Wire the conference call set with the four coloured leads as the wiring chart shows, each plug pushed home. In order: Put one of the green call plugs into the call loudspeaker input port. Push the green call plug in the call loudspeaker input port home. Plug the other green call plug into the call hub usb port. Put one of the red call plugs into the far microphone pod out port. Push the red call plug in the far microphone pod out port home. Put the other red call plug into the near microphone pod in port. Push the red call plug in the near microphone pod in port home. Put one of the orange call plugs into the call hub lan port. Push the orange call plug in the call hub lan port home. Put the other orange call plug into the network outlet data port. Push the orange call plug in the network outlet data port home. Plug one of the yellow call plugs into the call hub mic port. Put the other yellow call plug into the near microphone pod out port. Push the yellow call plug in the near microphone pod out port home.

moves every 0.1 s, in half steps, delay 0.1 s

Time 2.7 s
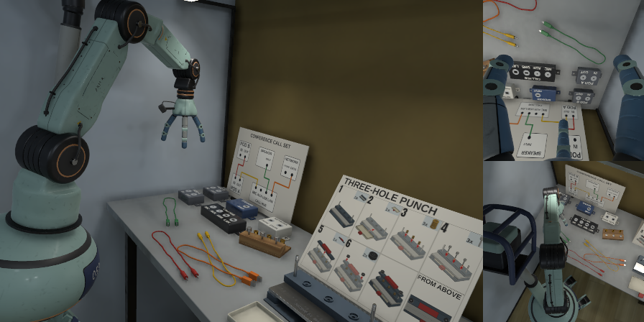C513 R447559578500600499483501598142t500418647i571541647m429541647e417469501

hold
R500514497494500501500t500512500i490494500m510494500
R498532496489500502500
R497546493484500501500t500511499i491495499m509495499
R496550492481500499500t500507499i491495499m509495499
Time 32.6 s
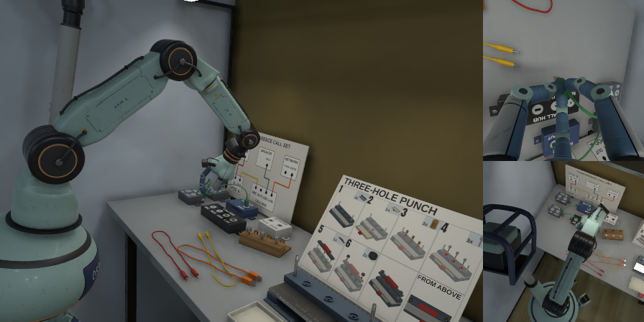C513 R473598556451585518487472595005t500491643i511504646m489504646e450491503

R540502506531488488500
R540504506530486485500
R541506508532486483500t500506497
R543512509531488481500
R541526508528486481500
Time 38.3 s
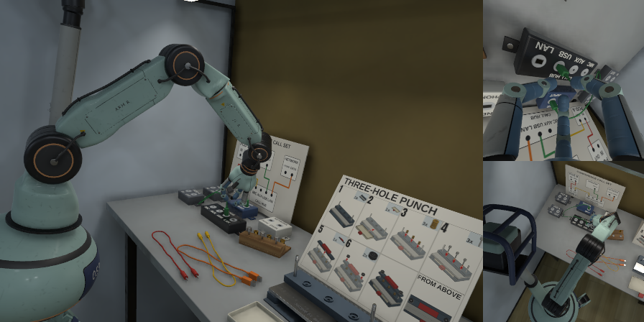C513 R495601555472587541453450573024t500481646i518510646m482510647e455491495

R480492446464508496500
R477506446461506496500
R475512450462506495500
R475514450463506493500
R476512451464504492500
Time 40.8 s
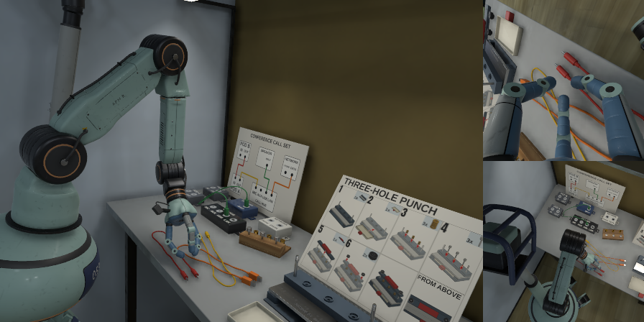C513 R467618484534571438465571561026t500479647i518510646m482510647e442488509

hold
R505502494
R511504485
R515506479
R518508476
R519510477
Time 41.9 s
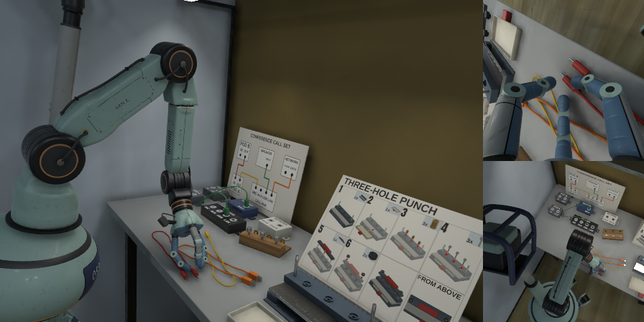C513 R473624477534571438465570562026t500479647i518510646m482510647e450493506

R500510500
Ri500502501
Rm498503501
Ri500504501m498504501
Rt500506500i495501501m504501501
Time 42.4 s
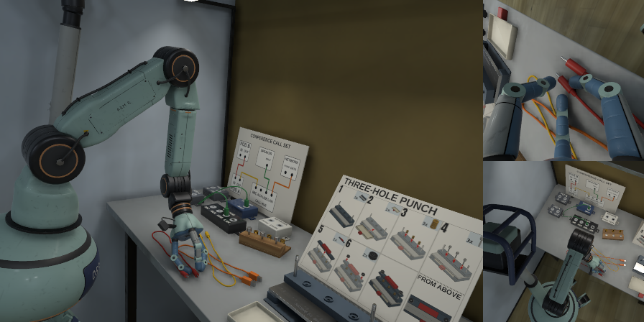C513 R473626477534571438465570562023t500479647i518508646m483507646e451495507

R501504498t500509500i493499501m507499501
R501506498t500505498i494499498m507499498
R501506498t500511495i486494493m515494493
Rt500517491i479490487m522490487
Rt500516492i478490487m522490487
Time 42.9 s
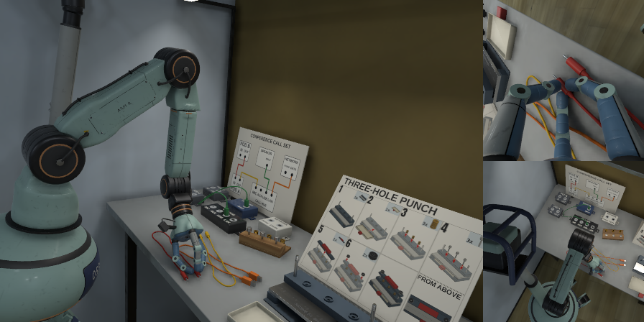C513 R473626477534571438465570562004t500492643i511503644m490503644e452496507

hold
Rt500509495i481493489m519493488
Ri480493488
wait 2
R500500500501500498500
R500496500
R500490500
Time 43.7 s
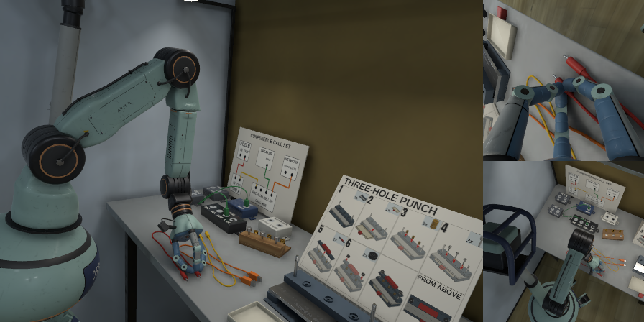C513 R473626477535571439465571562001t500494643i510501644m490501644e451495507

R500484500501500498500
R499476502502498497500
R495468506502498497500
R486456522504496498500
R478446544507490497500
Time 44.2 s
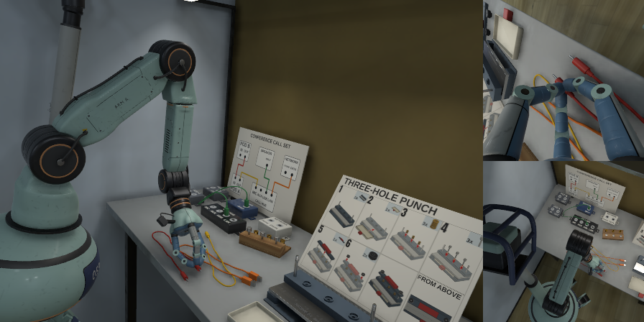C513 R472620478537571440466570563001t500494643i510501644m490501644e445487505

R467440563508486499500
R462440574509486501500
R460442580510486503500
R459446584512486504500
R459450584515488506500
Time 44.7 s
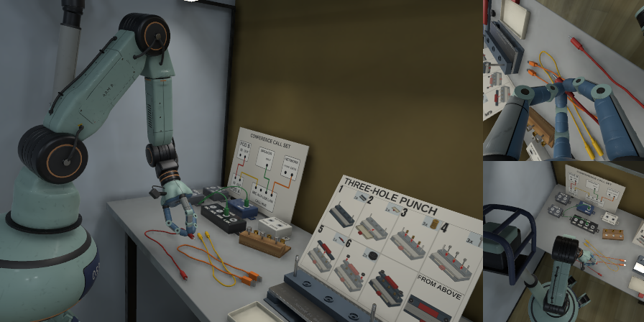C513 R464605495544575451459565564001t500494643i510501644m490501644e429475502

R459450584517488507500
R461452585517490510500
R463456586519494511500
R463456589521496512500
R463458589519496514500
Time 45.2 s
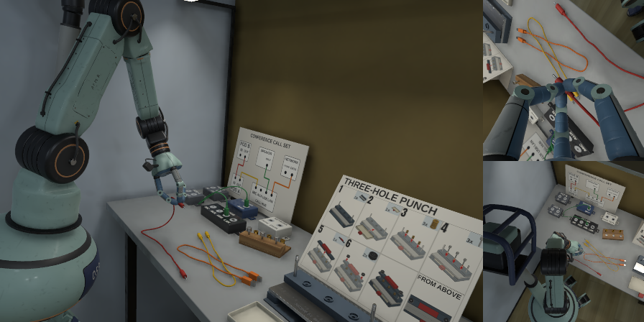C513 R452591521542586470448550569001t500494643i510501644m490501644e414464493

R463460592520496517500
R463460592520496520500
R463462592521498522500
R465462593522498524500
R468464593522496524500
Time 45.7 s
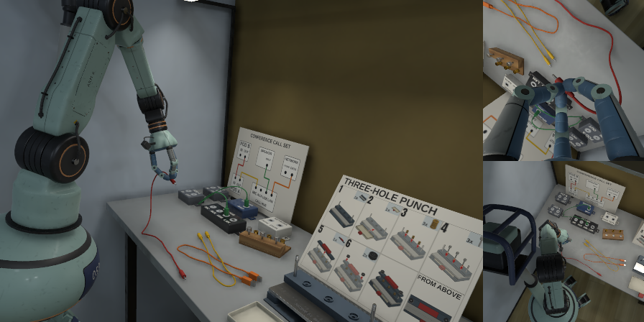C513 R442581543529595485440530574001t500494643i510501644m490501644e411463491

R467464594521496525500
R468464595521496525500
R473466599521496525500
R480470596522496524500
R487470597525496523500
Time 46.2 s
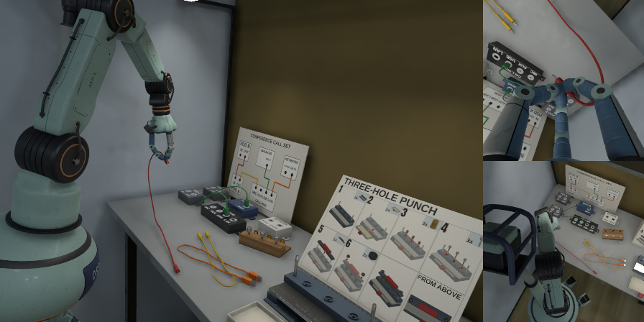C513 R432571572506600506434499575001t500494643i510501644m490502644e411465496

R499474598525498523500
R510478599524500522500
R529484600525502520500
R546492594526504519500
R564500583524506518500
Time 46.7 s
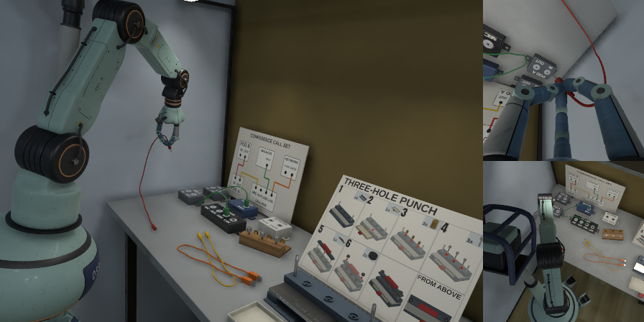C513 R432565596488596525436473572001t500494643i510501644m490502644e416470505

R580510570524510515500
R593522559524512515500
R596530552522512514500
R595540546521512512500
R590550543521512512500
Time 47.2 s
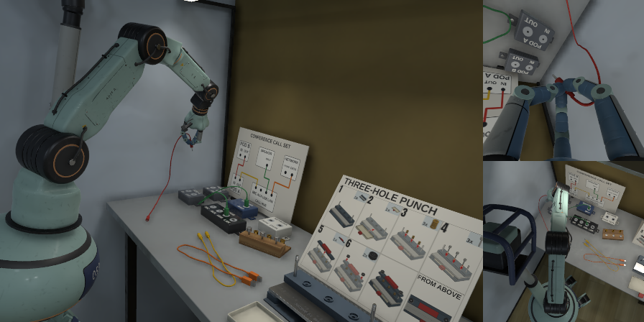C513 R455569617477585547448448568001t500494643i510501644m490502644e432486518

R583564535519512511500
R575576529516510512500
R564590521513510512500
R552598513512508511500
R545606510510508510500
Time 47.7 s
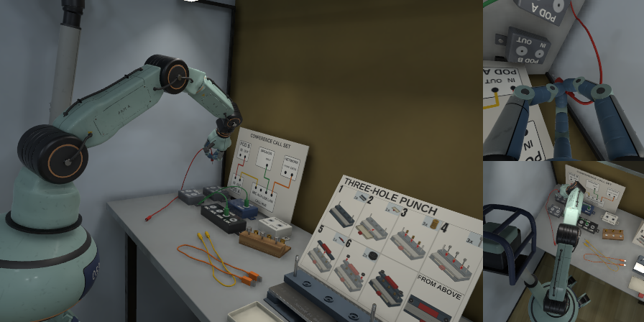C513 R472585625472576559460435565001t500494643i510501644m490502644e443502524

R537604507507508510500
R523584502506506509500
R511556498504504505500
R504528498
hold
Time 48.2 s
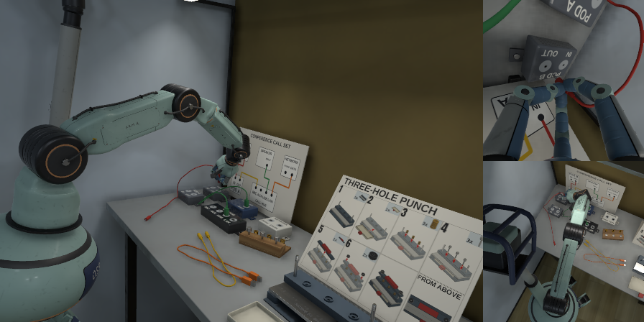C513 R480607627469569565469428562001t500494643i510501644m490502644e451521528

R500502500
hold
R500502500
R501506498503500502500
R502512497508500503500
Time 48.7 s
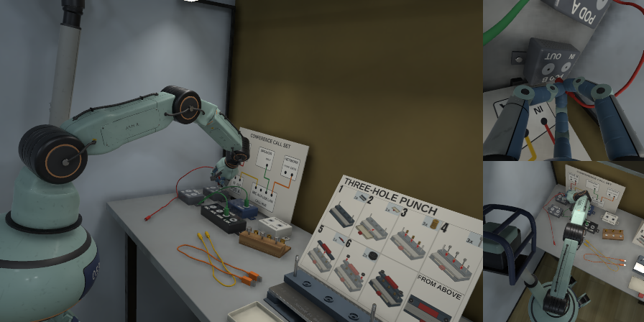C513 R480609627470569565469428562001t500494643i510501644m490502644e451522528

R501516496508500503500
R501516496506500502500
R502510497504500501500
R501502498
hold
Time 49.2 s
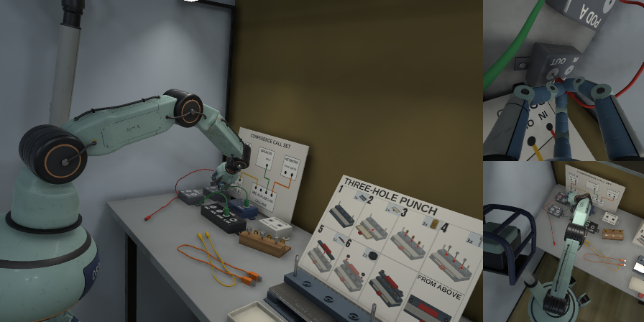C513 R480612627468565569471424558001t500494643i510501644m490502644e453524527

hold
R499498502
R498498503
R498504506
R500508507
R500510503
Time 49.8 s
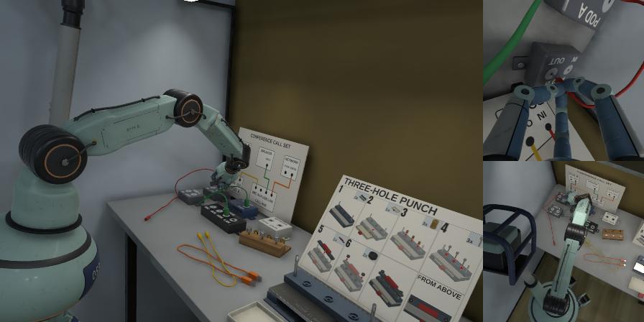C513 R480612627468565569471424558001t500494643i510501644m490502644e453525528

R500510500
R500508500t500509495
hold
R500504500
hold
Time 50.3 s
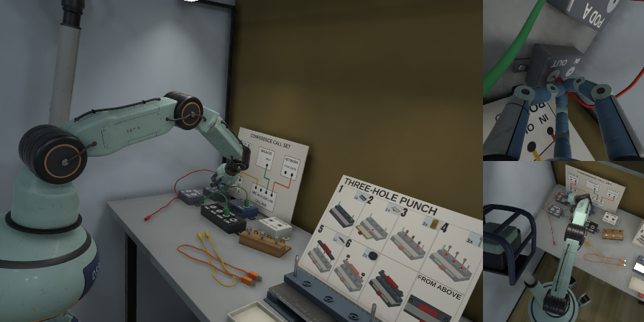C513 R480614628468565569471424558001t500495642i510502645m490502645e453526528

R500504500
R500510500
R501514498
R501514498
hold
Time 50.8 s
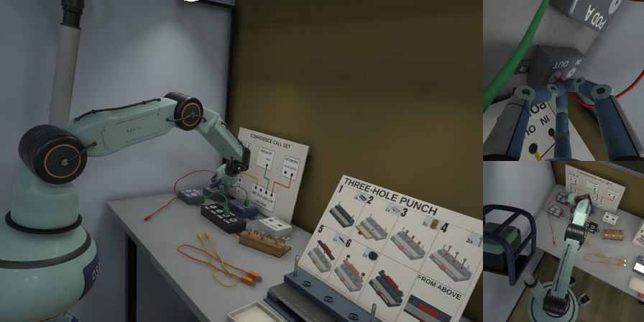C513 R480615627468565569471424558000t500495642i510502645m490503645e453527528

hold
R500502500t500507495i481492487
R501500498t500503498i486495492m514495492
Rt500495502i496501498m504501498
Rt500489504i503505502m497505502
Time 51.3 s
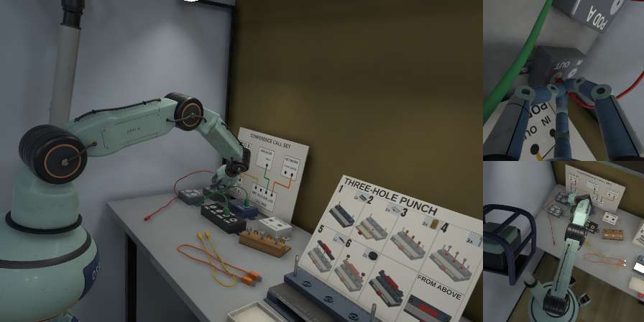C513 R480615627468565569471424558001t500495642i510502645m490502645e453527528

Ri504506502m496506502
Ri505506502m495506502
Ri503503501
R499492502494500498500i501501500m499501500
R496480505485500494500i500499500
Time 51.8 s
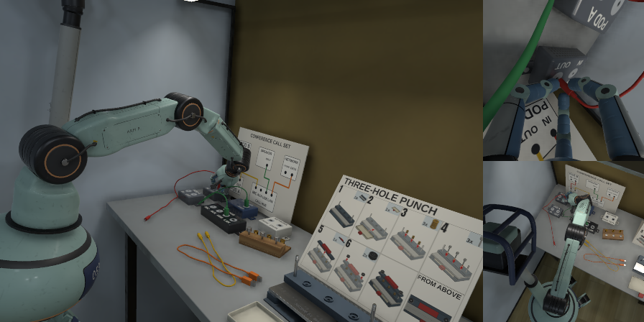C513 R480615627468565569471424558017t500485646i514509647m486509647e453527528

R496478505483500493500
hold
Rm500499500
hold
hold
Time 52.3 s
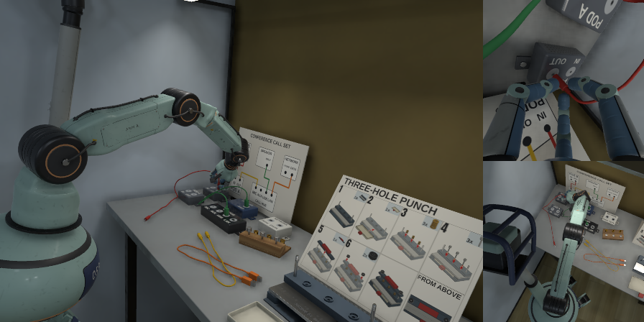C513 R480612627471572563468431565016t500484646i514508647m486508647e451524529

R499500504
R500500510
R500500510
hold
hold
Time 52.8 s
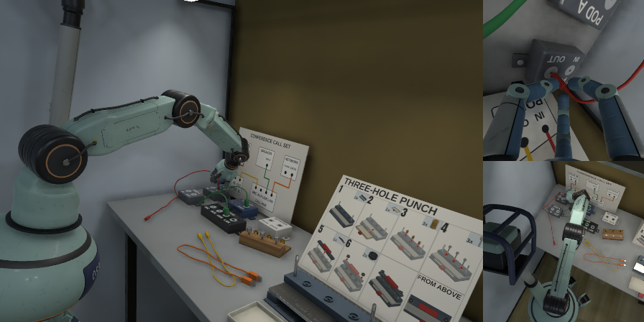C513 R480612629471572563468431565016t500484646i514508647m486508647e451525530

Ri499499500m501500500
Rt500504500i495498500m504498500
hold
Rt500500501i495498500m504498500
Rt500501499i498499499m501499499
R498500499t500506497i493495495m506496496
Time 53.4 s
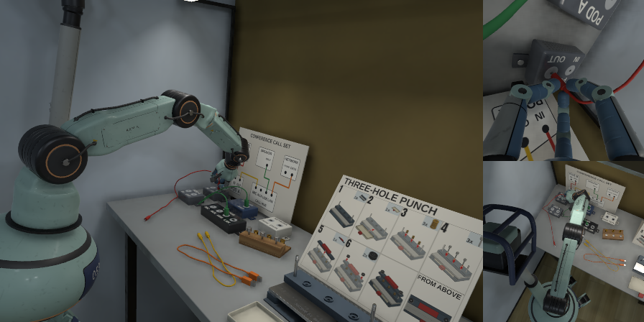C513 R480612629471572563468431564010t500486647i511507647m489506647e451525530

Ri493495495m507496496
R500500500t500508497i492495495m508496496
Rt500508497i491495495m509496496
R501502498t500508496i489494494m510495495
R501504496t500509496i488493493m511494494
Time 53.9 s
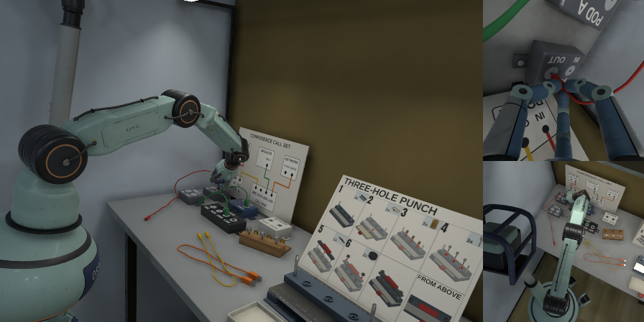C513 R480612629471572563468431565006t500488646i509505646m491505646e451525530

R501504496t500509495i487493492m512494493
hold
Rt500509495i485491491m513493492
Rt500509495i484491490m514492491
Rt500510495i484490489m515491490
R500504500i483490488m516491489
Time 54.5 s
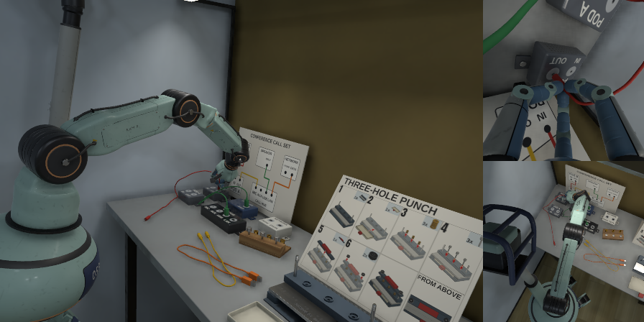C513 R480612628471572563468431564003t500491644i509505646m491505645e451525529

R500506500t500511494i482489488m517491489
R500510500t500512494i481489487m518491488
R500512500t500512493i480488486m519490487
R499514502t500507496i485491491m514493492
R497516500t500503499i490493495m509496496
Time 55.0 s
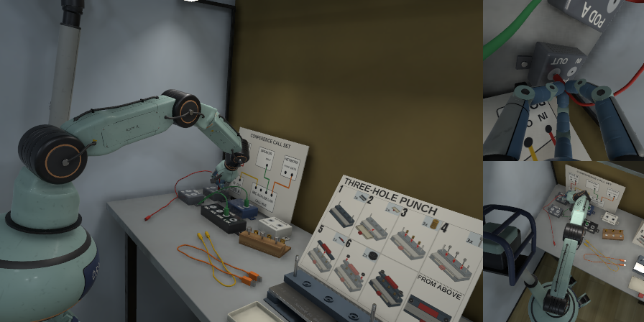C513 R480613628471572563468430564002t500493644i508506646m491504645e451525529

R497518500t500499501i494495497m505498498
R500520500
Rm506496497
R497518500
hold
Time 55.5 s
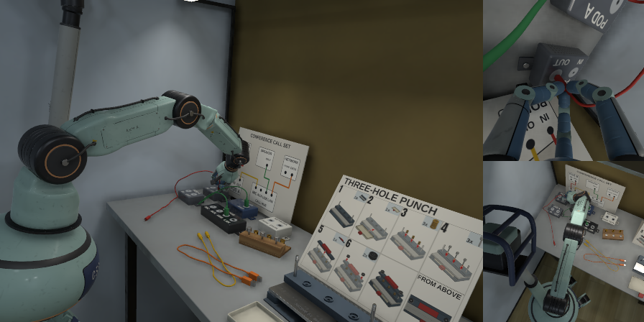C513 R480613627471571564468430564005t500493644i509509646m490507646e451526529

Rt500501500
hold
R499510502
R500506500t500498500i496495497m504497498
R501502498t500493501i501498499m499500500
R501500498t500490502i506501500m495502501
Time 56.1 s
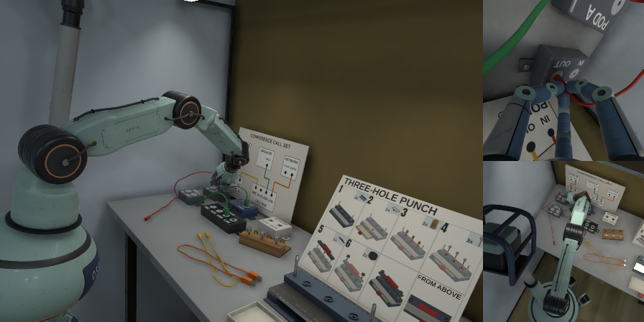C513 R480614627471572563468430564005t500492645i509508646m490506646e451526529

Rt500491502i507501500m494503501
Ri506502500m494503500
Ri503501500m497501500
R500498500t500497500i503502500m497502500
R505482489500502500500
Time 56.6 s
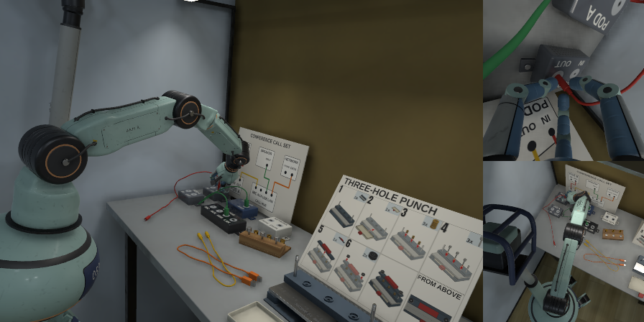C513 R480614627471572563468431564021t500482647i516509646m484509646e451526529

R510460475497504500500m498501500
R514434463492506504500t500499500
R513418458486508512500
R493436455478508516500
R465470455472506519500
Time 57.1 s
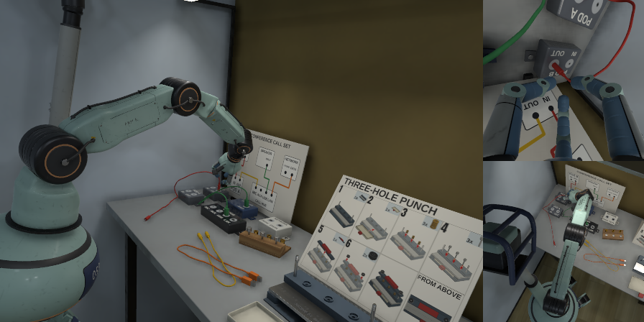C513 R483599619470575560476434571026t500479647i518510646m482510647e450511523

R450496459469504519500
R448508463469504519500
R448512465467504518500
R450512467464504516500
R450512467463506513500
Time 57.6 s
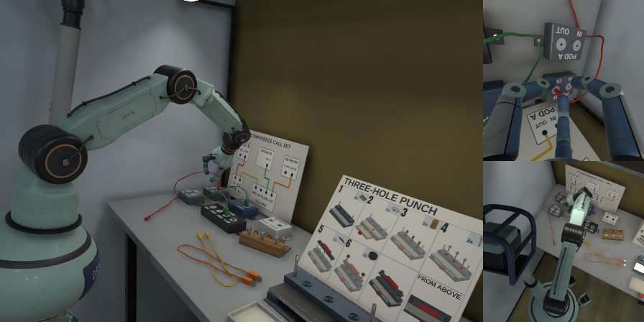C513 R470599608460583538489454588026t500479647i518510646m482510647e447507524

R452512468465506512500
R452512471464504509500
R455514473464504506500
R455512473463506503500
R457510471463506500500
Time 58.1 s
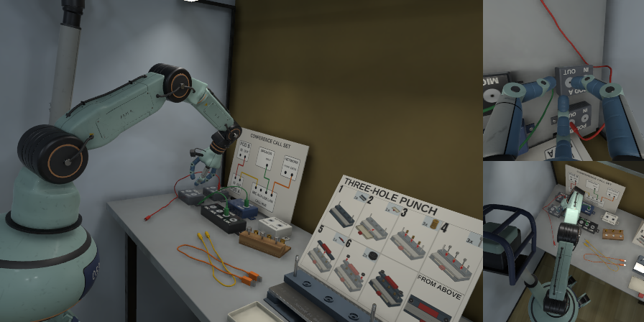C513 R457603598454588512497485599026t500479647i518510646m482510647e442507528

R455510470462504498500
R454512472462504498500
R455512473464504496500
R457510474464504492500
R455510473464502489500
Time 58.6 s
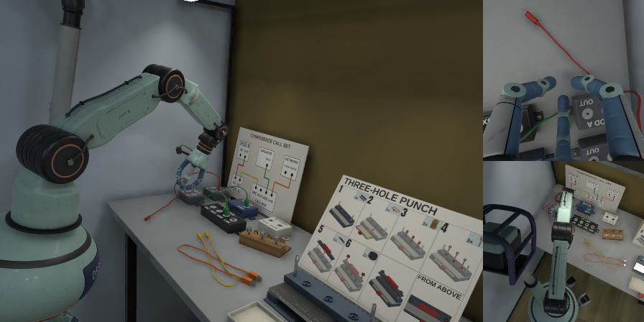C513 R446605590456589486502517599026t500479647i518510646m482510647e437508532

R454512472464502489500
R454512472467502488500
R454512472466500485500
R452512471467498484500
R452514471467496484500
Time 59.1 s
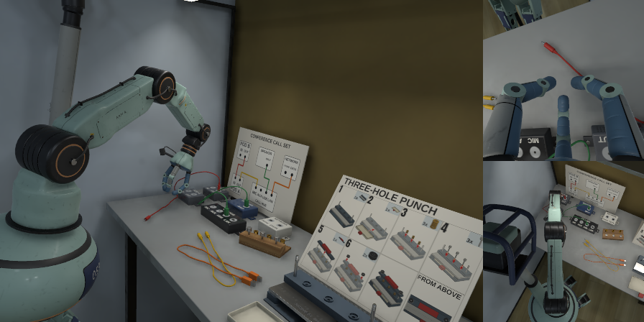C513 R433608581468583455508549587026t500479647i518510646m482510647e427510540

R453522469468496482500
R459532468470496481500
R471538475473498483500
R486540482481500489500
R494528491489500495500
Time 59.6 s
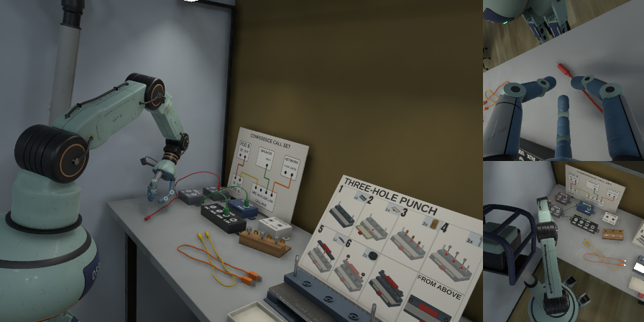C513 R423614573482573434515568572026t500479647i518510646m482510647e420517546

hold
hold
hold
R499502492
R497504483
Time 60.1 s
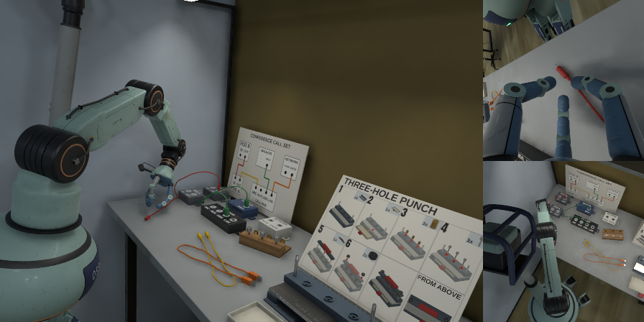C513 R422618571483570431516571569026t500479647i518510646m482510647e420520547

R495506477
R493506473
R494510471
R494514474500498500500
R495522479
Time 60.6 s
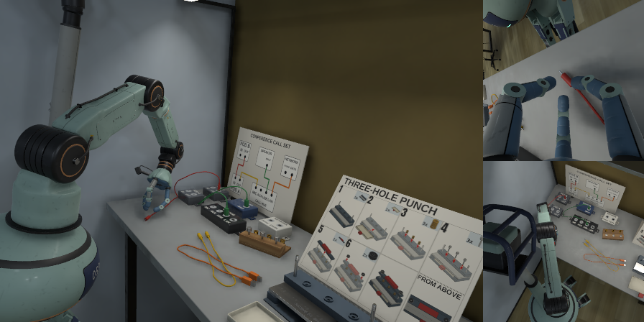C513 R421620565483571431516571569026t500479647i518510646m482510647e420516546

R495528489
R498526496
R500518500
R500510500
hold
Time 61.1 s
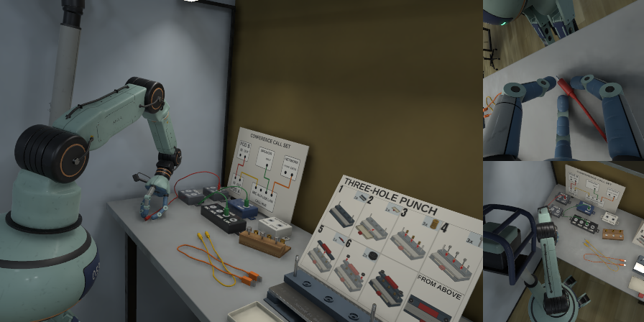C513 R420626562484571431516571569024t500479647i518509646m482508646e420519546

Ri500503501m500503501
hold
Rt500506500i496501501m504501501
Rt500504499i498502500m502502500
R500506497t500508497i491497497m509497497
R501508498t500513493i483492491m517493491
Rt500517491i479490487m522490487
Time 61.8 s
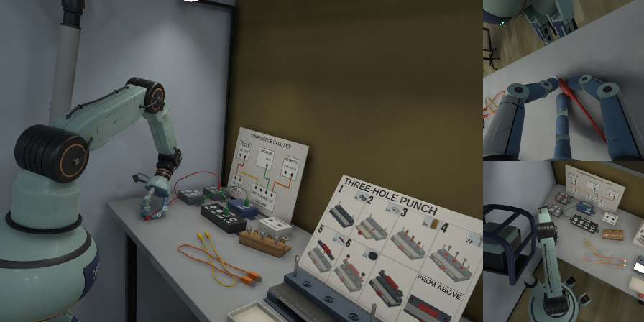C513 R420626562484571431516571569016t500484646i515507645m485506645e420519546

R500504500i482492489m518492489
Rt500508496
hold
Ri483495491
Rm517496491
hold
R498502499
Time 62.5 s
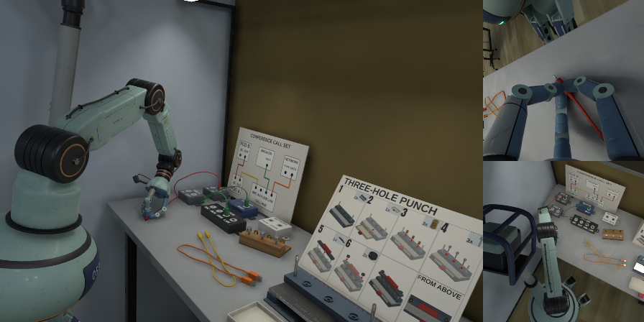C513 R420627562484570431516571569002t500493642i510502643m490502643e420520547

R498498499
R498496499i482496490m517496490
R500490500501500498500
R500484500503500500500
R500478500504500501500
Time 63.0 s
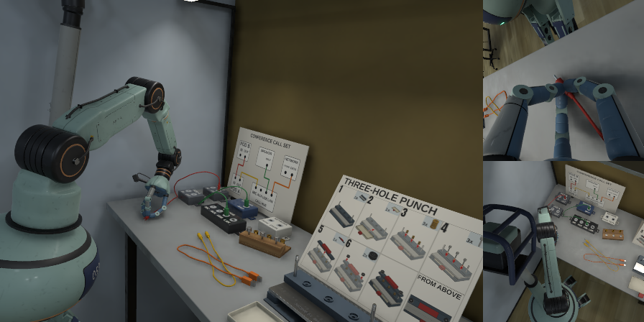C513 R420625562484571431516570569002t500494641i510502643m490502643e420518546

R503470502505500504500
R505464506510500510500
R508458513518500516500
R513456519523498519500
R516458526526498521500
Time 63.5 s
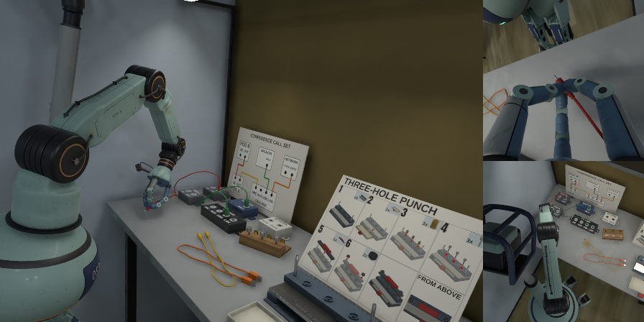C513 R421616564478577440510563577002t500494641i510502643m490502643e422509542

R516464526528498523500
R516466526529498521500
R517468527530496519500
R516472529530494519500
R518474530532494518500
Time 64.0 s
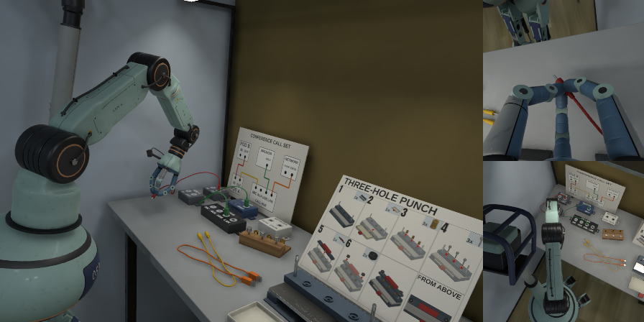C513 R425607572463585461497541591002t500494641i510502643m490502643e427500533

R518476530533494516500
R517478532532494513500
R517482532532494513500
R517484534533492512500
R517486534535492510500m518496490
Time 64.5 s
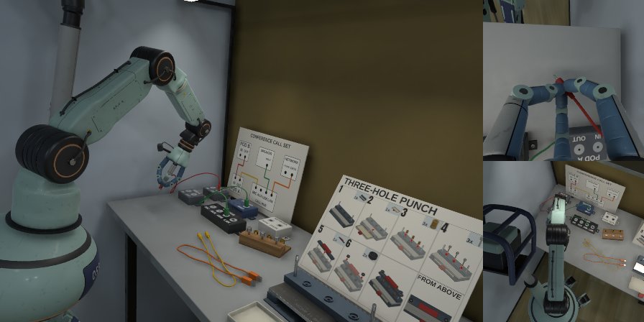C513 R430600583452587487486507599002t500494641i510502643m490502643e432495527

R517488534534492507500
R517490534535490506500
R518490537536490504500
R518492537535492503500
R518494537533490502500
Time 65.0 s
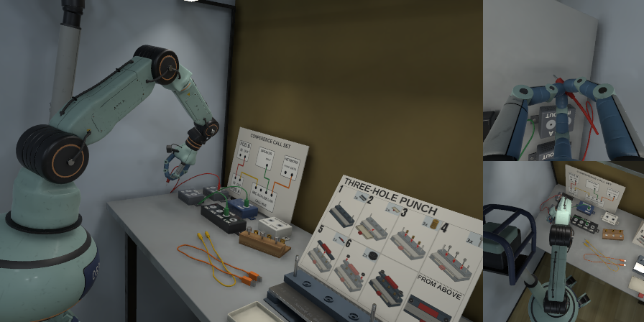C513 R434598593448585509478477595002t500494641i510503643m490502643e434495524

R519496538534490500500
R520496541537492497500
R520496541535492496500i482496489
R521498542535492493500
R525502545536492491500
